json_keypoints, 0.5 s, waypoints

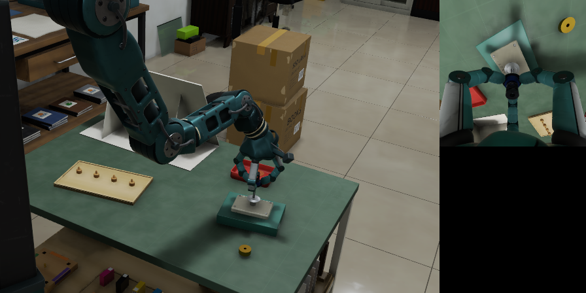R 560 79 105, 0 0 -100, -93 36 0, 27, tips 0 -24 136, 19 11 137, -18 10 137. Base. Camera -297 -812 871, 56 68 -47, 80 -60 7
{"arm": {"points": [559.8, 78.9, 225.4, 582.2, 70.1, 105.5, 537.8, 87.1, 105.4], "thumb": [0.0, -23.6, 135.9], "index": [18.8, 10.8, 136.5], "middle": [-18.1, 10.4, 136.5]}, "base": [0.0, 0.0, 0.000]}

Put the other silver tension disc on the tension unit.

{"arm": {"points": [559.9, 78.9, 188.2, 575.4, 72.7, 68.2, 544.6, 84.4, 68.2], "thumb": [0.0, -21.6, 134.9], "index": [14.1, 8.0, 134.0], "middle": [-13.3, 7.6, 133.8]}}
